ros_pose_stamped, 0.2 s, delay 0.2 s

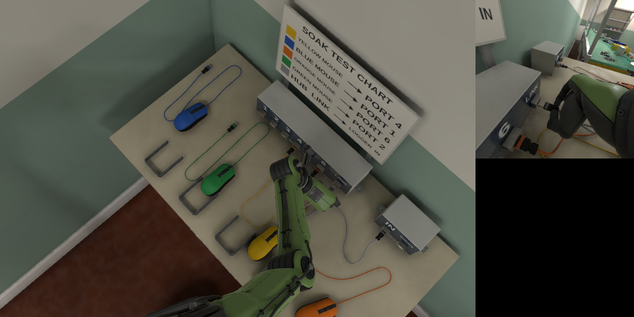R 336 -605 30, 14 -35 -93, -92 -40 2, 3, tips 18 34 106, 18 58 108, 7 45 63, -10 43 56. Base. Camera 65 -237 1376, 33 -11 -94, -34 -94 -1
pose: {position: {x: 0.3360, y: -0.6046, z: 0.0304}, orientation: {x: 0.823, y: -0.535, z: 0.157, w: 0.111}}
gripper: {position: 0.0028}
thumb: {thumb_x: 0.0183, thumb_y: 0.0339, thumb_z: 0.1060}
index: {index_x: 0.0184, index_y: 0.0579, index_z: 0.1080}
middle: {middle_x: 0.0065, middle_y: 0.0455, middle_z: 0.0626}
ring: {ring_x: -0.0101, ring_y: 0.0431, ring_z: 0.0556}
base: {forward: 0.0000, left: 0.0000, turn_left: 0.000}

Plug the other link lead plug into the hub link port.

pose: {position: {x: 0.3378, y: -0.6094, z: 0.0307}, orientation: {x: 0.822, y: -0.537, z: 0.156, w: 0.111}}
gripper: {position: 0.0000}
thumb: {thumb_x: 0.0191, thumb_y: 0.0424, thumb_z: 0.1015}
index: {index_x: 0.0205, index_y: 0.0476, index_z: 0.1017}
middle: {middle_x: 0.0066, middle_y: 0.0450, middle_z: 0.0618}
